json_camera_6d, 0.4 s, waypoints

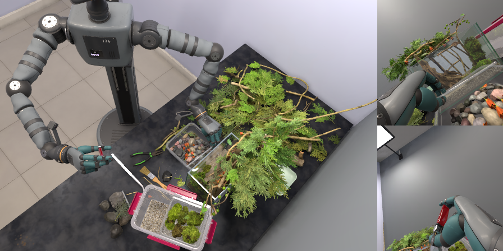R -269 93 967, 97 -10 24, 26 35 -90, 69, tips 15 6 125, 24 101 125, 6 79 125, -10 42 59, -22 41 54. L 115 90 1346, 27 85 44, -54 -25 81, 3, tips 15 -37 124, 23 -55 125, 7 -55 125, -10 -40 59, -21 -40 54. Camera 2042, 8 -47 -88
{"right": {"position": [-0.269, 0.093, 0.967], "rotation": [-0.006, -0.933, -0.361, 0.258, 0.347, -0.901], "gripper": 0.069, "thumb": [0.015, 0.006, 0.125], "index": [0.024, 0.101, 0.125], "middle": [0.006, 0.079, 0.125], "ring": [-0.010, 0.042, 0.059], "little": [-0.022, 0.041, 0.054]}, "left": {"position": [0.115, 0.090, 1.346], "rotation": [-0.798, 0.459, -0.392, -0.537, -0.245, 0.807], "gripper": 0.003, "thumb": [0.015, -0.037, 0.124], "index": [0.023, -0.055, 0.125], "middle": [0.007, -0.055, 0.125], "ring": [-0.010, -0.040, 0.059], "little": [-0.021, -0.040, 0.054]}}

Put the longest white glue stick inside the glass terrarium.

{"right": {"position": [-0.269, 0.093, 0.967], "rotation": [-0.006, -0.933, -0.361, 0.258, 0.347, -0.902], "gripper": 0.054, "thumb": [0.015, 0.012, 0.125], "index": [0.024, 0.098, 0.126], "middle": [0.006, 0.076, 0.125], "ring": [-0.011, 0.042, 0.059], "little": [-0.021, 0.040, 0.054]}, "left": {"position": [0.115, 0.090, 1.344], "rotation": [-0.798, 0.459, -0.392, -0.537, -0.245, 0.807], "gripper": 0.000, "thumb": [0.016, -0.045, 0.121], "index": [0.023, -0.051, 0.124], "middle": [0.006, -0.051, 0.123], "ring": [-0.010, -0.041, 0.057], "little": [-0.021, -0.041, 0.051]}}
